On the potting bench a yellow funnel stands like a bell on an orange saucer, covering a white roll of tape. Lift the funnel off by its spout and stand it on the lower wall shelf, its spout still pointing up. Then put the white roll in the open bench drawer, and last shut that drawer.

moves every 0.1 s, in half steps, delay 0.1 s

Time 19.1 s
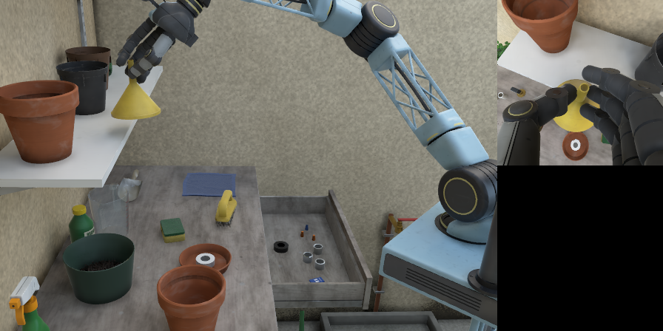C523 R433563529436572472461501592011t500484676i530511676m500518680r470511677e580548589

R405516496e420536452
R422522496e435532462
R447526499e461524479
R470530501
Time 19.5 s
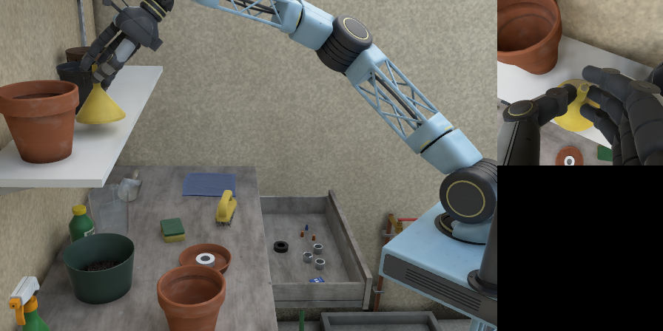C523 R413566528436572472461501592011t500484676i530511676m500518680r470511677e562555580

R488520504m500486495
R497508501
R501500498499500502500
hold
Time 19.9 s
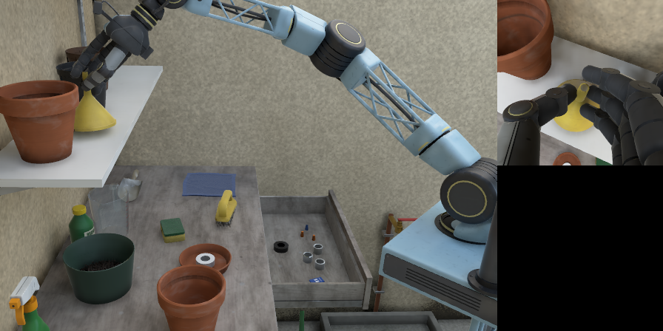C523 R409571528435571473461500592011t500484676i530511676m500518680r470511677e559558579

R501500503
R501504503
R502508501
R500510500
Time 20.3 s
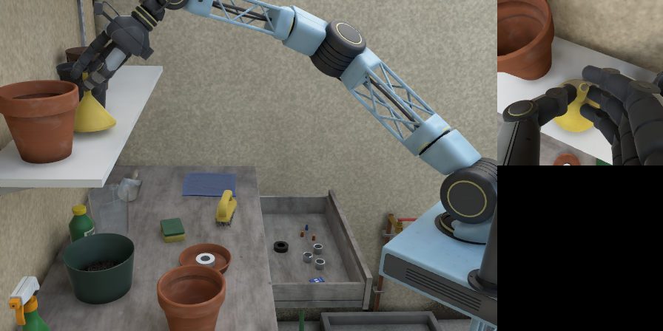C523 R409571528435571472461500592011t500484676i530511676m500518680r470511677e559558579

R500510500
R500510500
R502510501
R502510501
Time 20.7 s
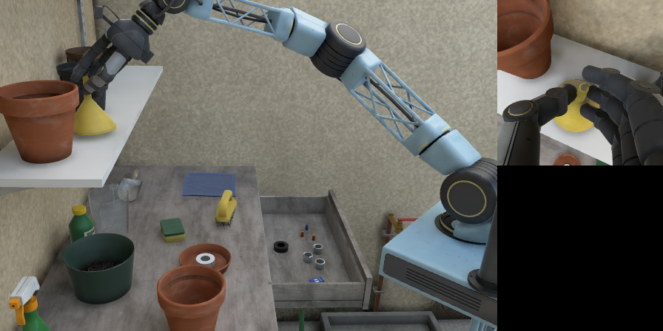C523 R409573528435571472461500592011t500484676i530511676m500518680r470511677e560559580

R502510501
R500512500
R500500500
R500498500
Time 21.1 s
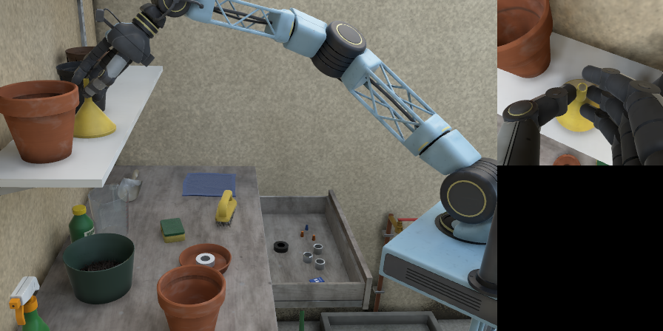C523 R409575528435570472461500592011t500483676i530511676m500518679r470511677e560559581

hold
hold
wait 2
Rt500506499m500489496
Rt500502499m500496498
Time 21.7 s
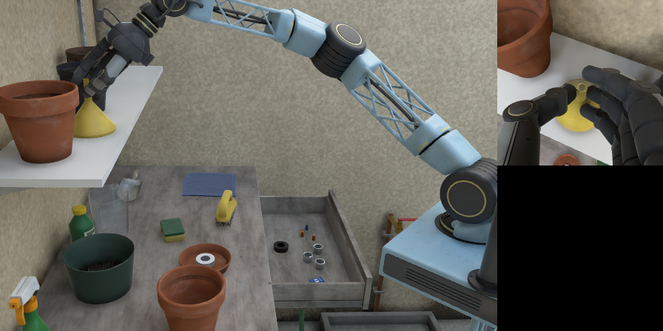C523 R409574528435571472461500592011t500483676i530511676m500518679r470511677e560559581

Rt500500499m500501500
Rt500500499i500501500r500501500
Rt500499500i500502500m500501500r500502500
R500498500t500499500
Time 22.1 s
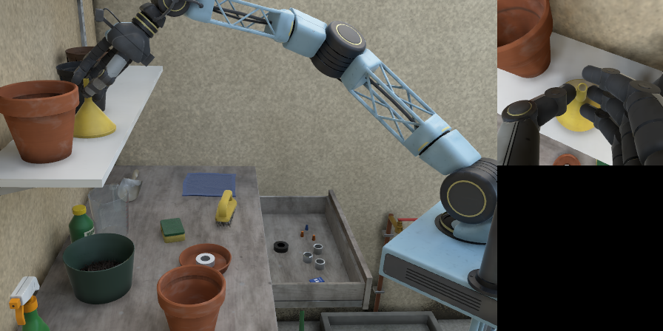C523 R409574528435571472461500592014t500482676i530511676m500520680r470511677e560559581

Rt500497500i500503500m500502500r500504500
R500498500t500493500i500508501m500506499r500508501
Rt500490500i500512502m500507499r500511501
R502494501t500489500i500515502m500509499r500513501
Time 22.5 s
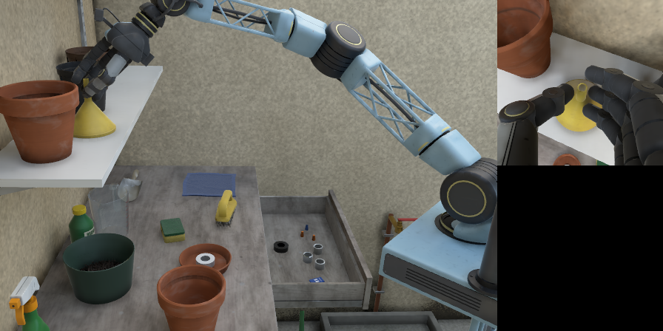C523 R409574528435571472461500592021t500478676i530517676m500523679r470517677e560559581

R502480501t500491500i500512501r500511500
R509464504t500494500
R535464516r500504500
R566476530
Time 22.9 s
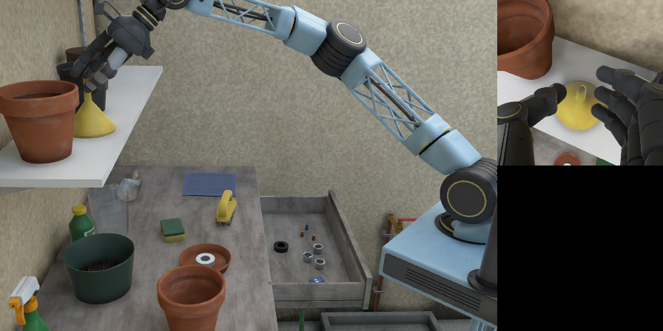C523 R410569528435571472461500592039t500468676i530530678m500530678r470529678e560558580

R589490541
R597498542
R598504540
R597504542e598480557
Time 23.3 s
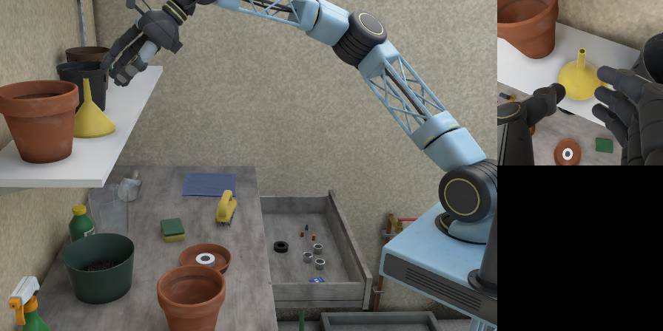C523 R430568537434570473462500592040t500467676i530530678m500531678r470530678e580551594

R599504543e596482550
R596504541
R581504535
R562502528
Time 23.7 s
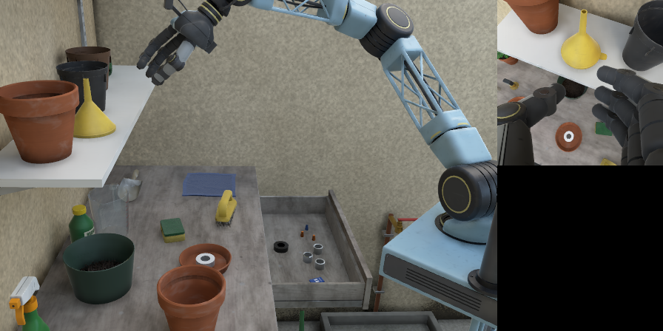C523 R449568545434570473462500592040t500467676i530531678m500531678r470530678e599549603

R535502514
hold
hold
hold
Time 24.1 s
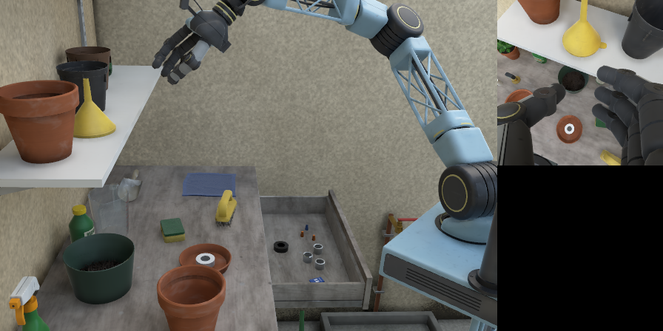C523 R454569547435570472461500592040t500467676i530531678m500531678r470530678e604549605

Rt500499500i500501501r500501501
R502500501t500491503i500514504m500509502r500515504
Rt500472506i500543503m500528505r500544503
Rt500453503i500567494m500542503r500568494
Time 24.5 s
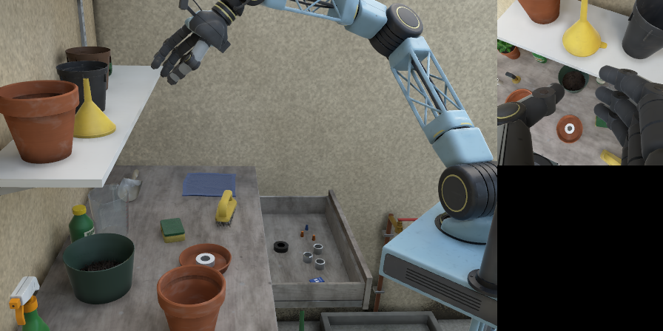C523 R454569547435571472461500592048t500464677i530538681m500535680r470538680e603549605

Rt500449497i500570482m500550497r500570483
Ri500548481m500536495r500547481
Rt500480495r500521488
Rt500490497i500514490r500509493
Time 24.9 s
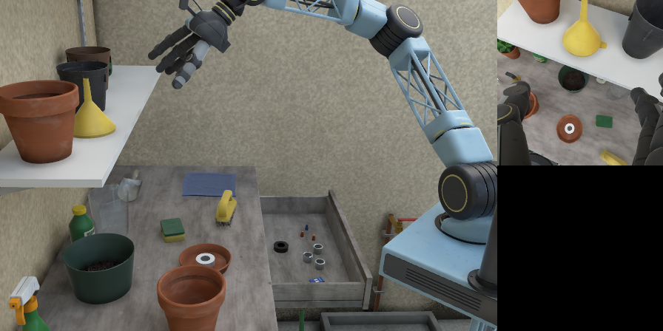C523 R454569547435571472461500592150t500414678i530612666m500587679r470613667e603549605

Ri500510492r500508494
R500504500t500499499m500499499r500513489
R506522500501504496500t500505500m500495500
R513546499500510494500t500508500m500492500
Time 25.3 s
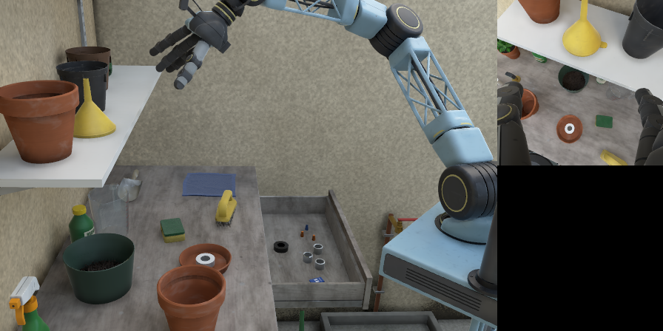C523 R454569547435571472461500592152t500409676i530623658m500589678r470621661e603549605

R522572498502516490500t500510500i500501499m500490500e527474487
R529594498502520488500t500510499m500490499e529468481
R530606499503522486500t500509499m500490499e524466477
R529612496501520485500t500507499m500490499e516470474
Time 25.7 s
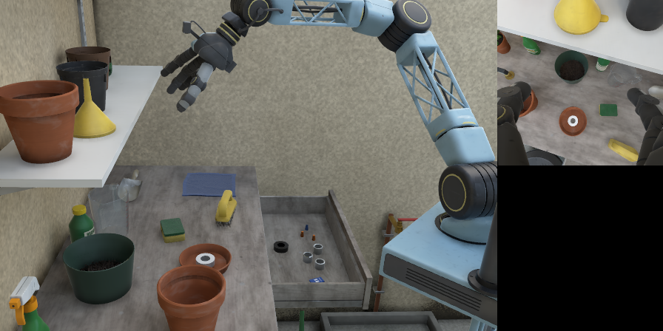C523 R458585546437576481473502596133t500420676i530624657m500577678r470625657e608545603

R529614498501520485500t500506500m500489500e507470471
R527616497503520486500t500506500m500489500
R525616497503520486500t500507500m500489500
R523616496502518488500t500508500m500489500
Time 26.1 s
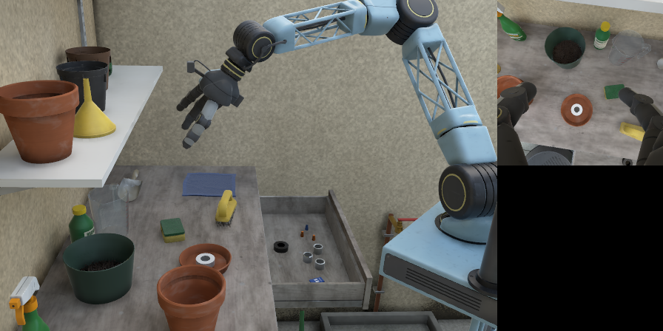C523 R464609546443581490487502599113t500428676i530624657m500564678r470625657e610539598

R520614497502516488500t500508499m500488500
R520616497502516488500t500509500m500488501e467488468
R520616497502516488500t500509500m500489500e459490467
R519616496502516490500t500509500m500495500e454496469
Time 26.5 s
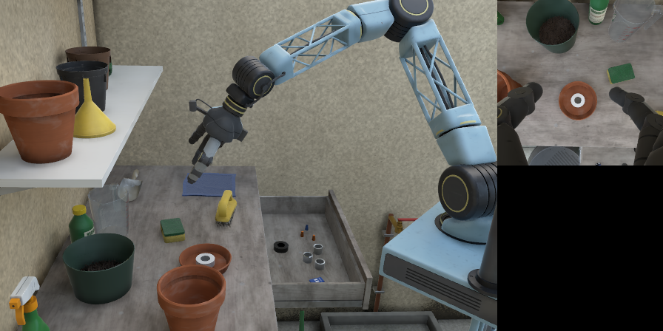C523 R468633546449586498499502600090t500436676i530624657m500550678r470625657e605536592

R518616498502516490500t500509500m500496500e448504474
R516618498502514490500t500509500e442512478
R514616497501512492500t500509500
R512616496500510494500t500499500
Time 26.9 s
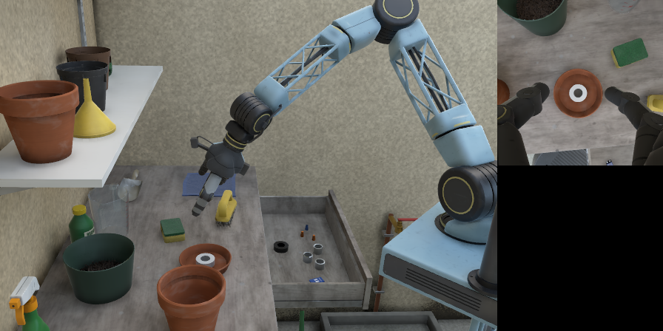C523 R472657545455589503510501600076t500446676i530624657m500545678r470625657e594537587

R509614499500508494500t500502500i500498502m500494499r500498502
R507610498501506496500t500501500i500501500m500499500r500500501
R504598500501504498500t500505500
R504582500t500505500
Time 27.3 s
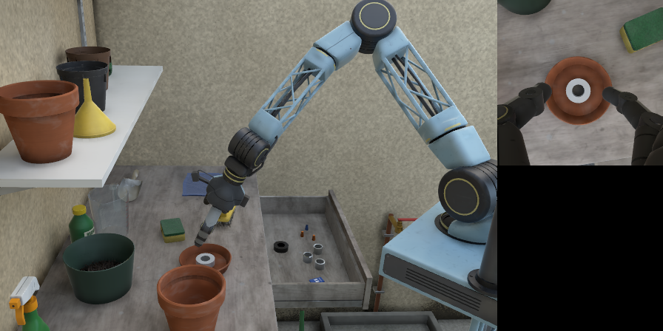C523 R473681545458591506515501599070t500448676i530625657m500542678r470625657e581544586

R503562499501502498500t500501500
R503544499t500503499i500498502m500495499r500499500
R500522500t500502500i500499500m500501500r500501499
R502508501r500502498
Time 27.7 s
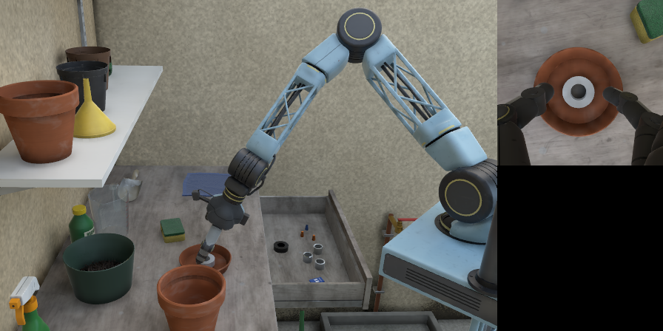C523 R474693545459591506516500599066t500452676i530625657m500541678r470622660e573550587

Rr500503497
Rt500501500i500505496r500504496
Ri500505496r500504496
R500502500
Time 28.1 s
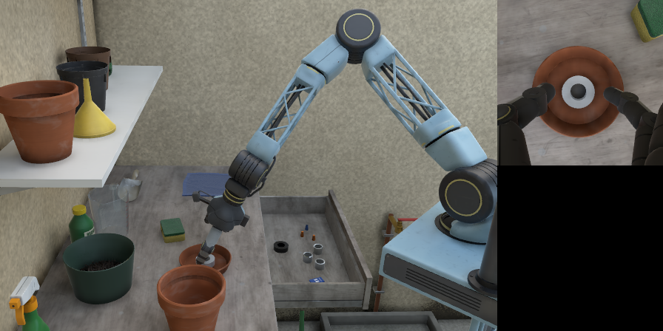C523 R474693545459591507516500599067t500453676i530621660m500544678r470621660e573551587

R501508498
R501512498
R501512498
R501510498
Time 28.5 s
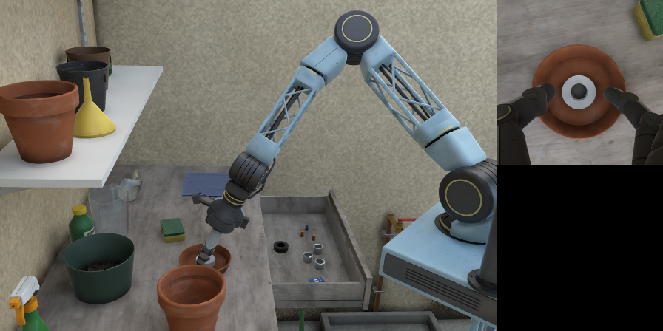C523 R474695545459591507516500599067t500453676i530625657m500544678r470621660e572552587

R501510498
R501510498
R502510501
R502510501e496512509
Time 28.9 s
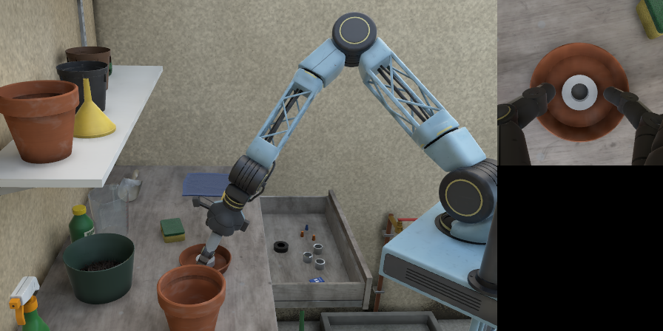C523 R474697544459591507516500599067t500453676i530625657m500544678r470621660e571553587

R500510500
R500512500
R500510500
R500510500
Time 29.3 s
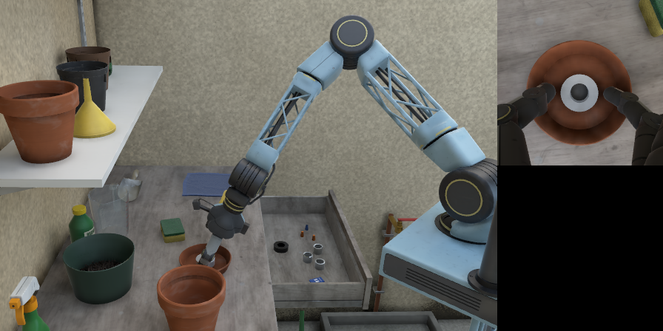C523 R474699544459591507516500599067t500453676i530625657m500544678r470621660e570555588

R500510500
R500510500
R500500500
hold
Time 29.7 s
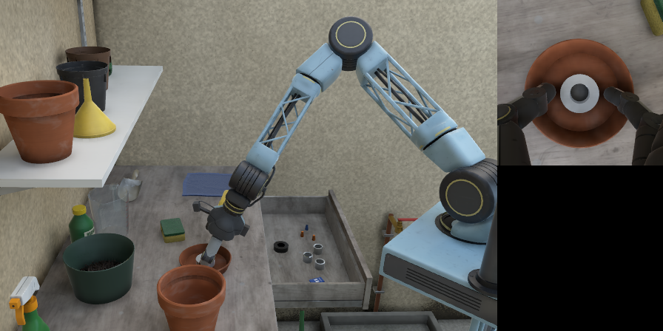C523 R474700544459591507516500599067t500454676i530625657m500544678r470621660e569556589

hold
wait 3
R503498499t500502500m500498500r500503497
Rt500505500m500495500
hold
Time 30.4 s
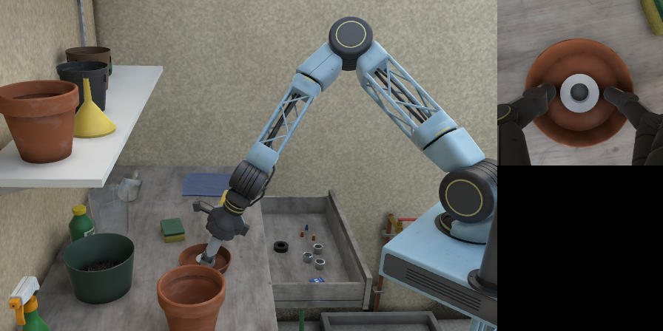C523 R474700544459591507516500599066t500454676i530625657m500543678r470621660e569556588

R500498500t500505500m500495500r500504496
Rt500505500m500495500
Rt500505500m500495500
Rt500505500m500495500
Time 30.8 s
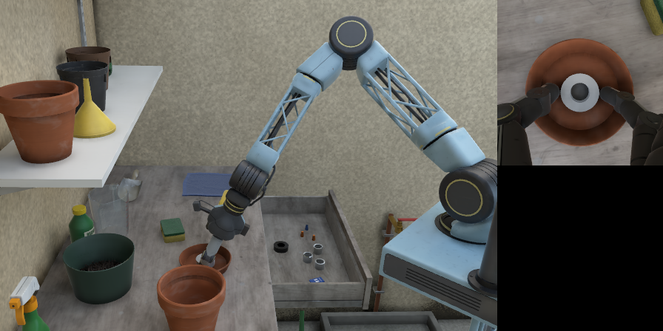C523 R474700544459591507516500599055t500460676i530625657m500537678r470620661e569556588

R497500501t500505500m500495500
Rt500501500m500495500
Rt500503499i500499501m500495499r500504496
Rt500506498i500496504m500489497r500501499
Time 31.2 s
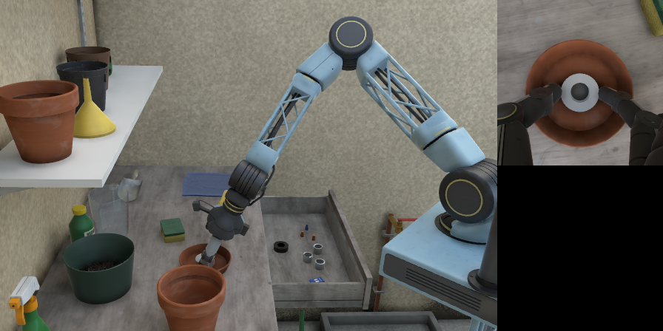C523 R474700544459591507516500599049t500462676i530625657m500534678r470620661e569556588

Rt500510498i500492506m500485496r500496503
Ri500492507r500494505
Rt500511498i500492506m500485496r500494505
R500496500i500492506r500496503
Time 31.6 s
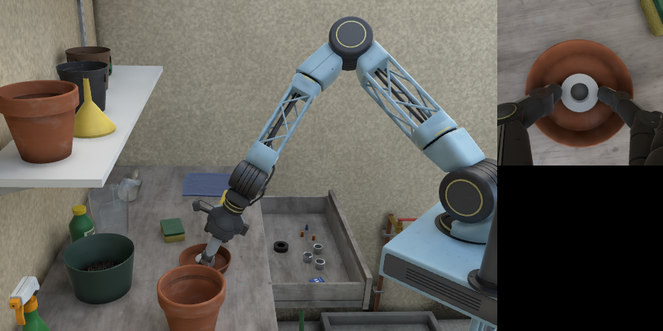C523 R474700544459591507516500599047t500463676i530618663m500533678r470613667e569556588

R500478500t500510498i500491506r500496502
R500454500
R502424501
R504404501i500504498r500494504
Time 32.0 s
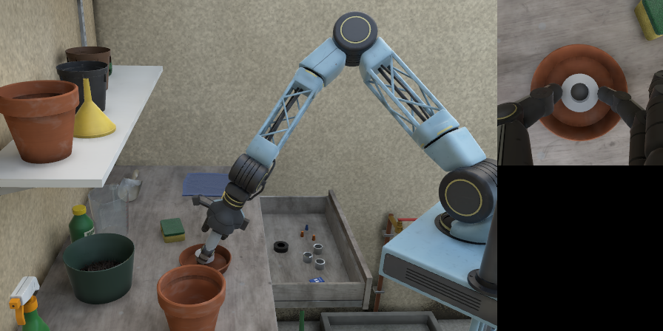C523 R474694544459591507516500599046t500464676i530603673m500533678r470608670e571553587

R509394514500502500500r500492505e567440492
R518398531500506500500e575448501
R533422558499510497500r500498501e580458509
R544450579500514496500i500500499r500499500
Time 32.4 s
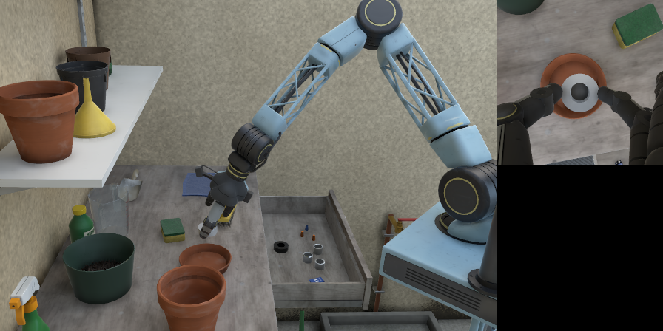C523 R477673548459591508519500598046t500464676i530607671m500533678r470601674e584541585

R553480596500516496500
R556498601500516496500i500497501r500498501
R556508601497518497500i500493504r500497501
R556510601497518497500i500492505
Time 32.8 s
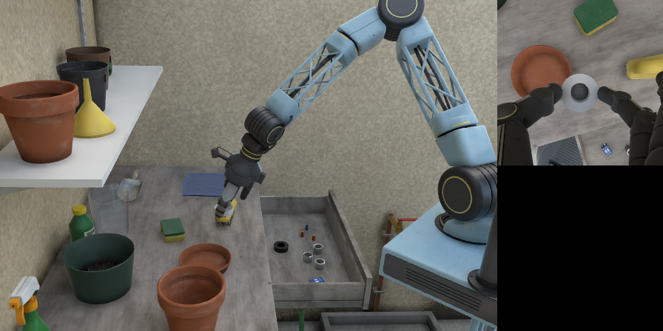C523 R488669567463592512529500596046t500464676i530605671m500533678r470600674e599535588

R556510601500518496500
R556508601500518496500r500497501
R556508599500518496500
R557508601500518496500
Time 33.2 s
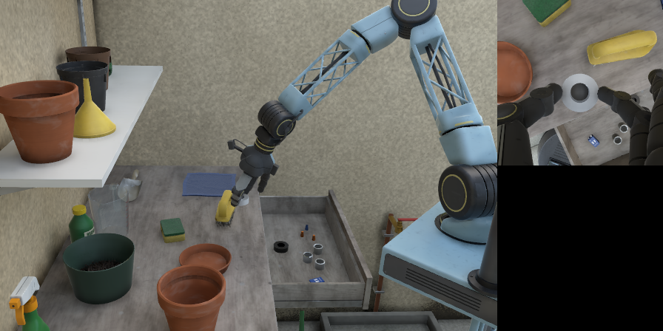C523 R499671588467593515541501591046t500464676i530598675m500533678r470596676e610535593

R557508601500518496500i500501499
R556508601500518496500
R556508599500518496500
R556508599500518496500i500498500
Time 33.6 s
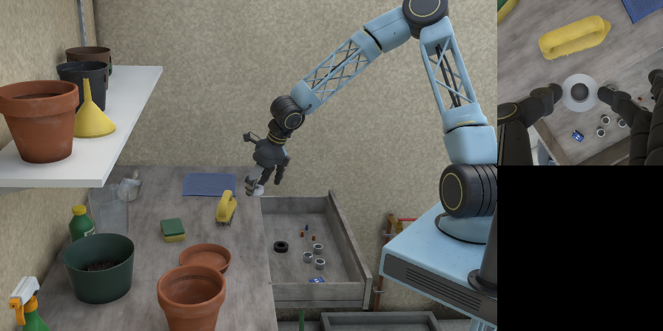C523 R511673608471594518553500585046t500464676i530599675m500533678r470595676e620535597

R556510599500518496500
R556508601501518496500i500497501
R556508601501518496500
R554508598500518496500
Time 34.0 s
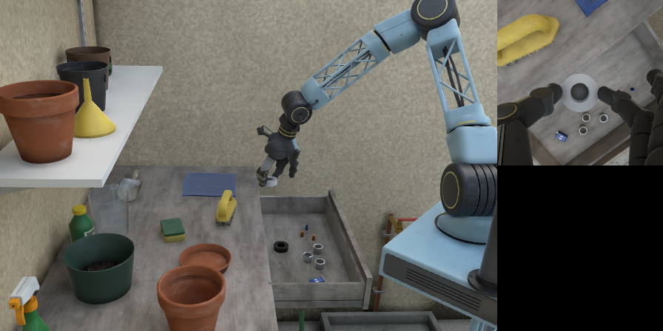C523 R523675629476595521563499578046t500464676i530596675m500533678r470595676e629538602

R556510601500518496500
R556514601500518496500
R553524596500518496500
R549540590500518496500
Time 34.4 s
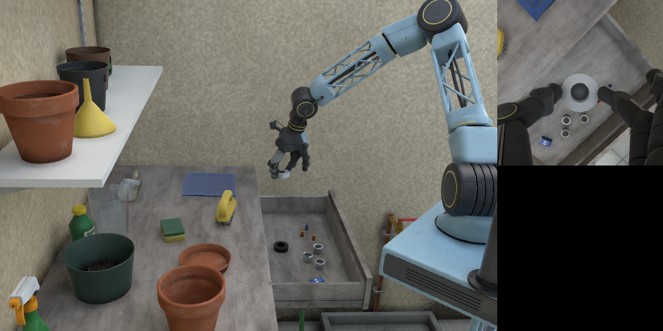C523 R535677649482596522572498569046t500464676i530596676m500533678r470595676e636542607

R543564577501516496500
R535584560501516496500
R521600536501512498500
R508610518501510498500
